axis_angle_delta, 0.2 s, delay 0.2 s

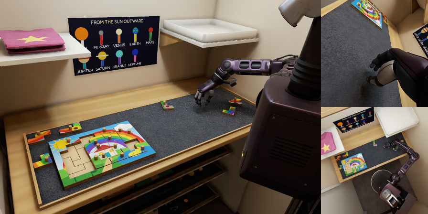R 347 -450 62, 1 1 -100, 77 64 1, 20, tips 13 23 104, 20 55 106, 5 56 106, -8 34 55, -18 33 50. Base. Camera 135 515 572, 35 -79 -49, -89 -44 7

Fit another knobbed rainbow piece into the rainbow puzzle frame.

position: -5.7 -10.1 0.0; rotation: -0.01 0.03 -1.00 19.2; gripper: 2.0; thumb: 0.0 0.0 0.0; index: 0.0 0.0 0.0; middle: 0.0 0.0 0.0; ring: 0.0 0.0 0.0; little: 0.0 0.0 -0.1
base: 0.0 0.0 0.0
